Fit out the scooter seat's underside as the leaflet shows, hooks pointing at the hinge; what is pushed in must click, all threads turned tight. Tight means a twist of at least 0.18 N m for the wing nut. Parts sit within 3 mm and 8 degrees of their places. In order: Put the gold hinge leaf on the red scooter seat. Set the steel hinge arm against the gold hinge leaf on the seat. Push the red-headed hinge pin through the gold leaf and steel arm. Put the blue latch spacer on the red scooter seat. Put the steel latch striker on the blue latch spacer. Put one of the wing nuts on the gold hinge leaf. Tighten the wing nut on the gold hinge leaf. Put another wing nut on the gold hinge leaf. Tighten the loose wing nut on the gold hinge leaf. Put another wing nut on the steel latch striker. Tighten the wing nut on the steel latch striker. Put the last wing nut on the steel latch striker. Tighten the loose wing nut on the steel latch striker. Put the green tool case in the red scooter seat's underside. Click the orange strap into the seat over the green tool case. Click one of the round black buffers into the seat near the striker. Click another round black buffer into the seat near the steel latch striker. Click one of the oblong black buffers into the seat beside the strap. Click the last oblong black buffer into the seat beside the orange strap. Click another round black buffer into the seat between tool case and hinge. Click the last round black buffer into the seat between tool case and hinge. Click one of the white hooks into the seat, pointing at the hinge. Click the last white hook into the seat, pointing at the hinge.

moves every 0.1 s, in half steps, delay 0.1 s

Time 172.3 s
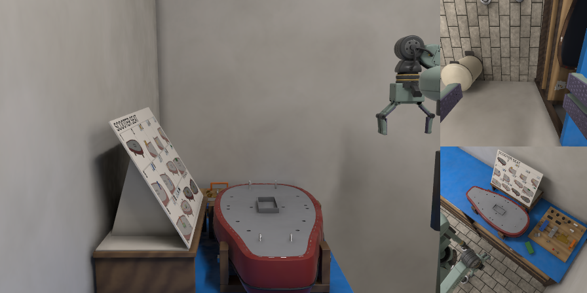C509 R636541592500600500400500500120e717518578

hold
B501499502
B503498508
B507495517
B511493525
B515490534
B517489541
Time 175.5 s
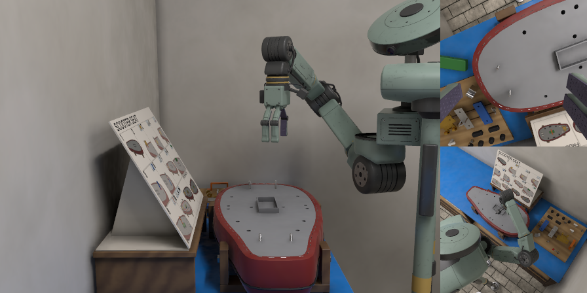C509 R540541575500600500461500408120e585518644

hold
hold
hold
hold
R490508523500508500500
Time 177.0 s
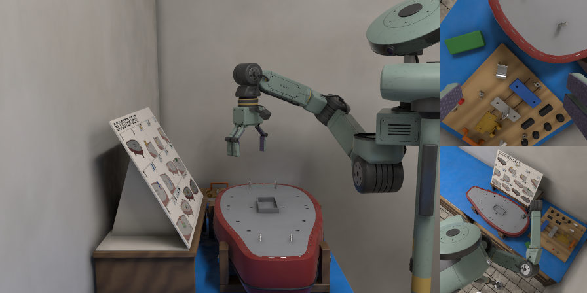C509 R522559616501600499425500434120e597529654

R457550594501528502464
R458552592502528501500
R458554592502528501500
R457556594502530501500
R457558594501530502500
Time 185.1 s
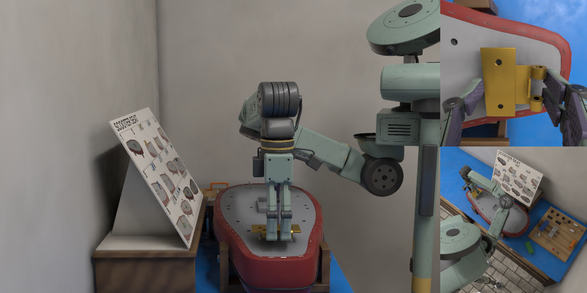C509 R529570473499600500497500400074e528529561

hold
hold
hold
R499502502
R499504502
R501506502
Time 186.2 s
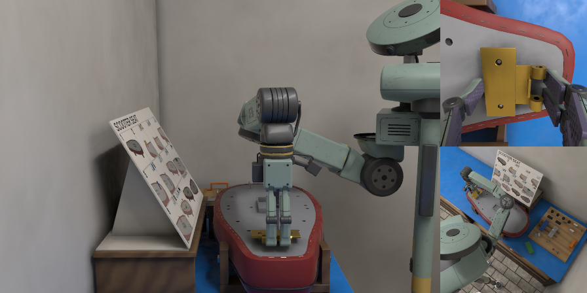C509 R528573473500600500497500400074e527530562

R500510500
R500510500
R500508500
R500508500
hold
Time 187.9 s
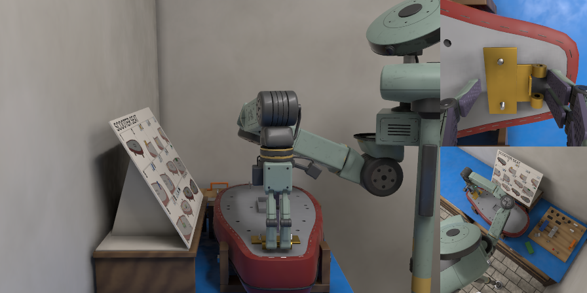C509 R528573474500600500496500400079e527530563

R498480608500552500460
R498490616500556500460
R498494616501558498462e513500612
R496496619501560498500e515514610
R498496616501558498500e525512609
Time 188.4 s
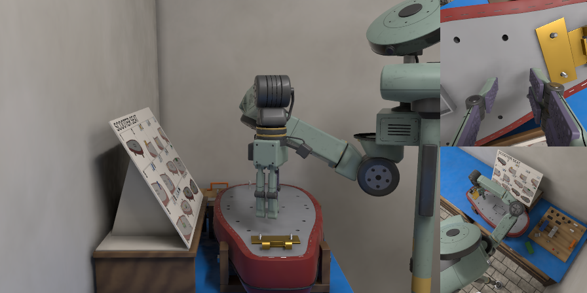C509 R528567499499600500455499411036e530525587

R498496618502558499500
R497494621502558499500
R497496621502558499500
R498496616501558498500
R498496616499558498500
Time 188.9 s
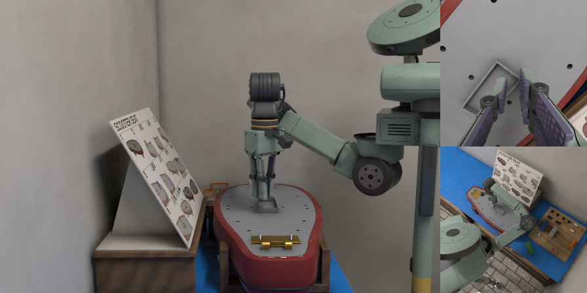C509 R527566529499600500417499444016e541526616

R497494621500560500500
R497494621502558499500
R498494616502558499500
R496496617502558499500
R496496619502558499500
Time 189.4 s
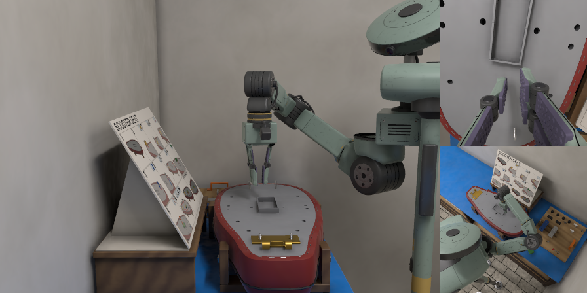C509 R526564559500600500400499493016e562528639

R498496616501558498500e600496548
R498500616500558500500e599494538
R497506615502556499500e591498532
R497516615502556499500
R497528613502554499500
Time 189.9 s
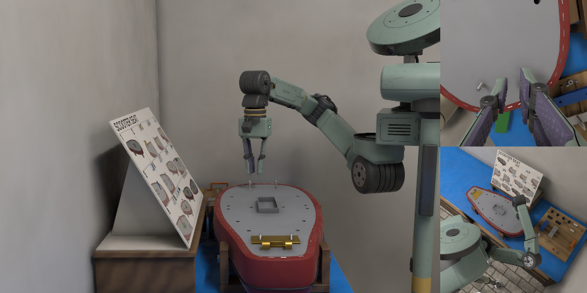C509 R526564589500600500410500543016e587528651

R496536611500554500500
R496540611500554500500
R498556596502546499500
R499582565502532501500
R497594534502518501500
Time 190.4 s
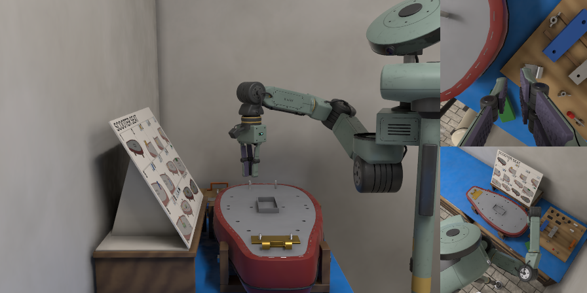C509 R525574617501600499439501579016e604534656

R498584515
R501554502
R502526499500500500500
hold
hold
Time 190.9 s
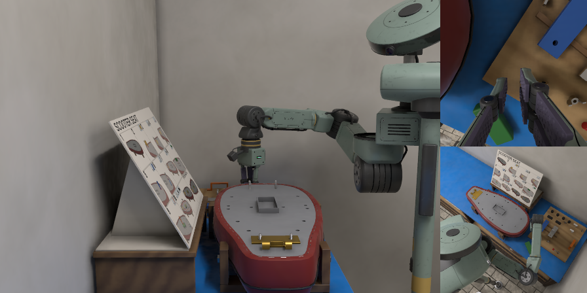C509 R525591622500600500446500584016e606541659

hold
R482496494500484500522
R464492489500468500500
R444490484500452500500
R435492480500442500500
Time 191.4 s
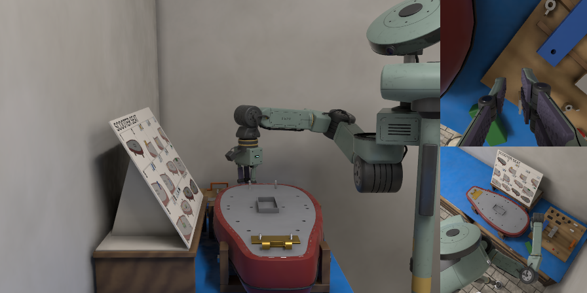C509 R522590621500600500437500578023e602542659

R430494477500438500500
R428498478501436502500
R428502478501436502500
R430506479501438502500
R439508481501448502500
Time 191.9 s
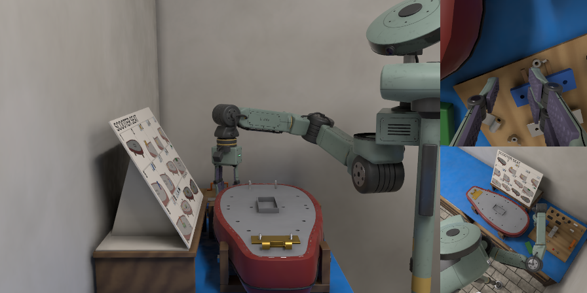C509 R504589615500600500406500535038e583545656

R455508487501460502500
R478504494501478502500
hold
hold
R500500500
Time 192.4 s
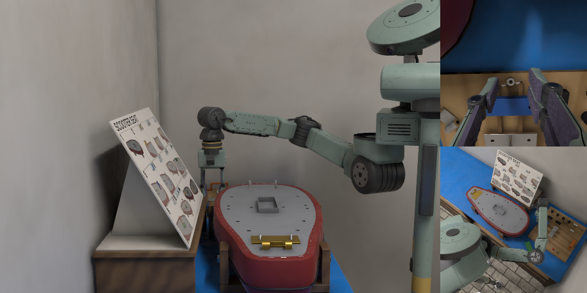C509 R494591612500600500400500505038e573547653

R502500501500502500478
R514496507500510500500
R529494515500520500500
R544492524500530500500
R555492527500536500500
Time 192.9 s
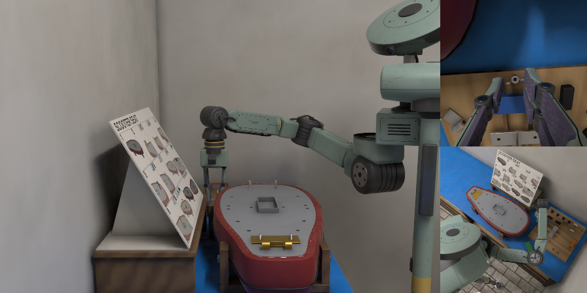C509 R497590614500600500401500512022e576546654

R559492528500540500500
R560494530499540498500
R558496530499540498500
R557500528499540498500
R560502530500542500500
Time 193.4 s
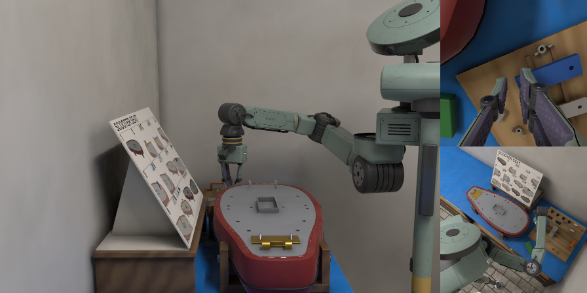C509 R511588621500600500410500544016e592544658

R559506528499540498500
R560508530499540498500
R557510528499538498500
R548510525500532500500
R534508518500524500500
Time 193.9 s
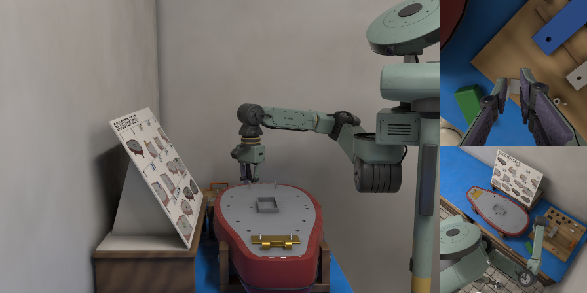C509 R527590628500600500432500573016e610544660

R519504509500514500500
hold
hold
hold
R500516500
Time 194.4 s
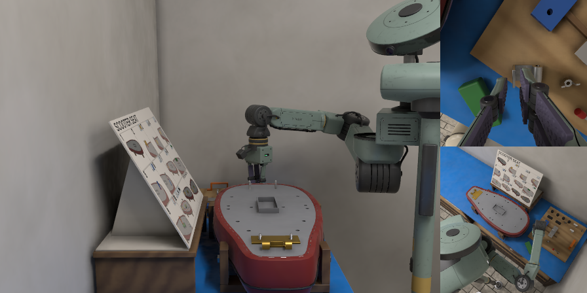C509 R531591631500600500441500581016e616544660

R500530500
R500538500
R500534500
R500530500
R500522500
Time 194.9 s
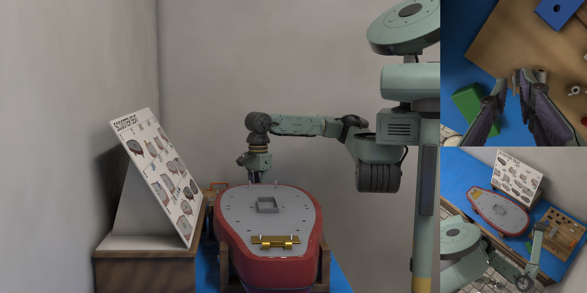C509 R531597631500600500441500581016e616547660

R500512500
hold
hold
R500500500500500500484
hold
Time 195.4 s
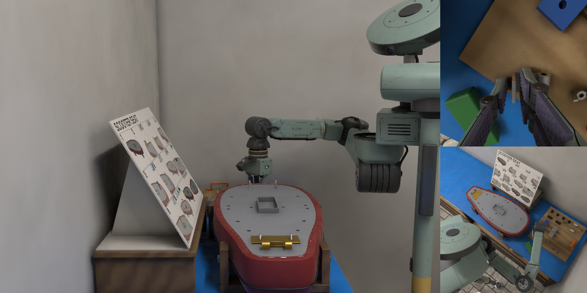C509 R531601631500600500441500581016e616549661

hold
hold
hold
hold
hold
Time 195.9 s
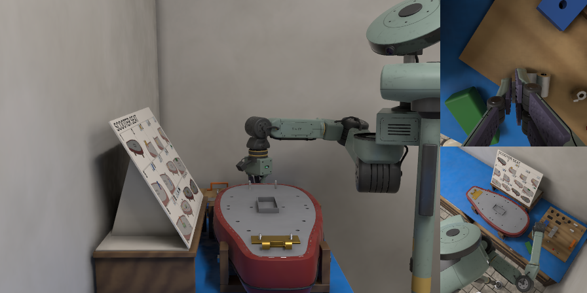C509 R531601631500600500441500581003e616549661

hold
hold
hold
R500474492
R499446482500502500500
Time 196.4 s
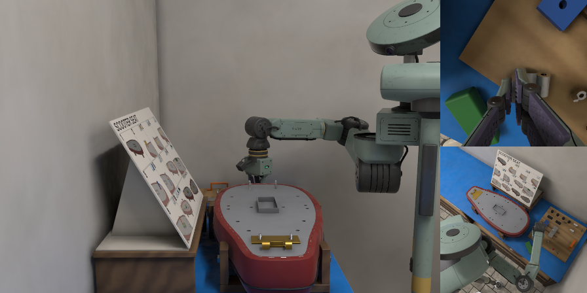C509 R531600631500600500441500581003e616549661

R498420461502504499500
R500410444499506498500
R499406434499506498500
R498406430500508500500
R497416420500510500500
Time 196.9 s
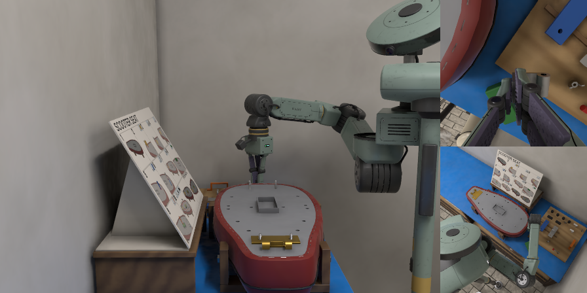C509 R531579618500600501444500583003e612537658

R499430409498510501500
R498448397498510499500e452450474
R497462393498512499500e432472479
R497472389500512500500e415492483
R497478387500512500500e408496481
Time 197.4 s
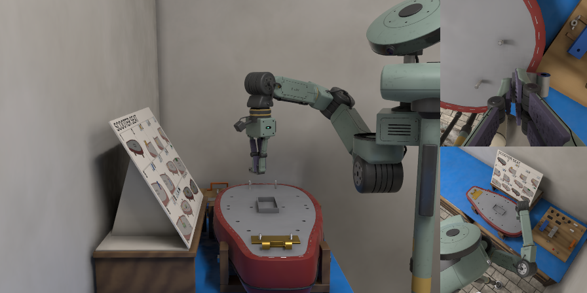C509 R530564594500600500453500588003e599523651

R498488383500512500500e397498471
R496496383498514501500e395500464
R496504385498512501500e398502457
R498504383498512501500e394502445
R498504383498514501500e394504435
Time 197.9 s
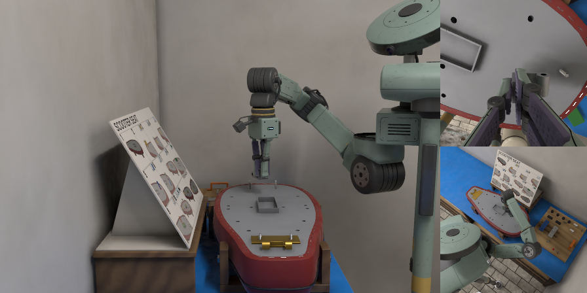C509 R530562564500600501462499593003e574522643

R496504385498514501500e400504427
R496504383498514501500e401508417
R498504383500512500500e405514407
R498504385498512501500e418510402
R496504385498512501500e436496401
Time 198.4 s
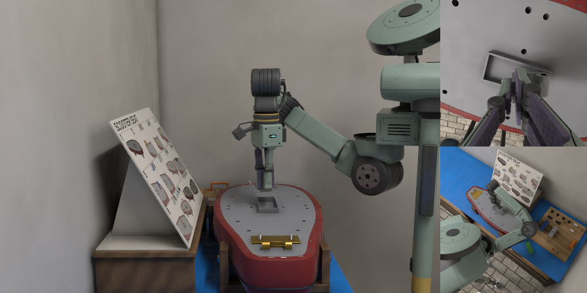C509 R529563534501600501473499596003e548523622

R496502383498514501500e439502394
R496504383498514501500e448502392
R496504385498512501500e456510390
R498504383498512501500e461514384
R498504383499512502500e474508385
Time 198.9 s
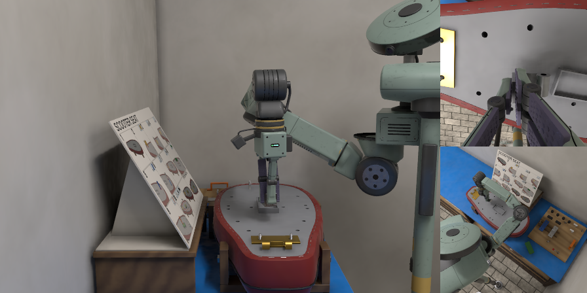C509 R529564504501600501484500599003e533524594

R495504381499514502500e488498385
R496504385498514501500
R496502383498514501500
R494504384498512501500
R495504388499512502500
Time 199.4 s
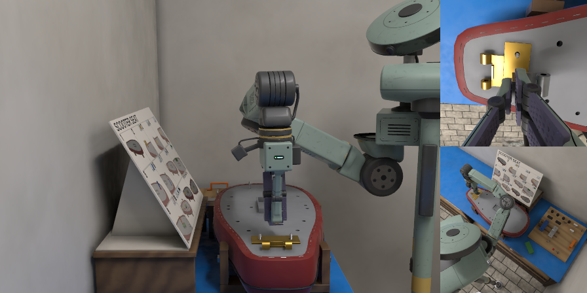C509 R528565474501600501496499600003e530525564

R496510408499510502500
R496514437499506502500
R496512468498504501500
R496506491
hold
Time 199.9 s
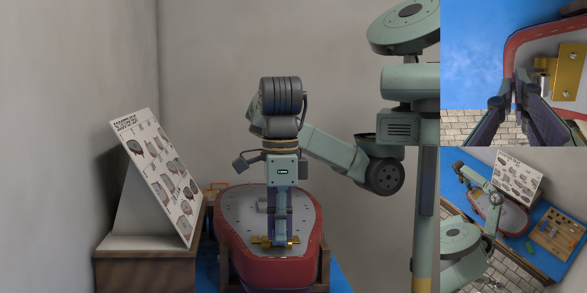C509 R528568456500600500503500600003e534526544

hold
hold
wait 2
R498502501
R498506501
R498508501
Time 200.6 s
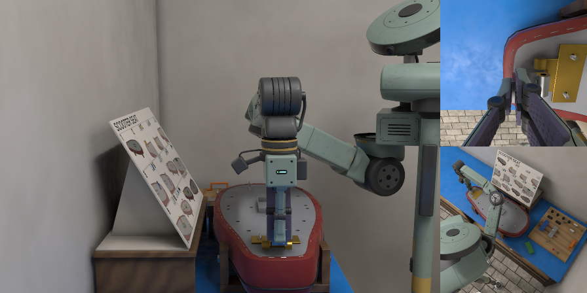C509 R528568456500600500503500600003e533526544

R500510500
R500510500
R500512500
R500510500
R502510499
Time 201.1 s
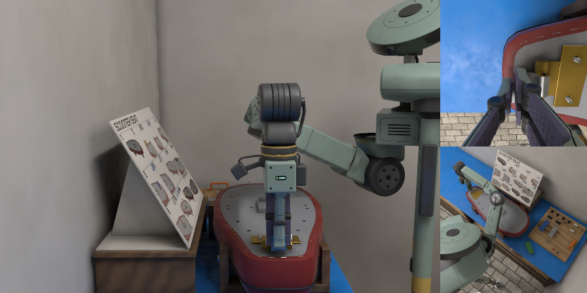C509 R528571456500600500503500600003e533527545

R502510499
R500510500
R498510501
R500508500
R500504500
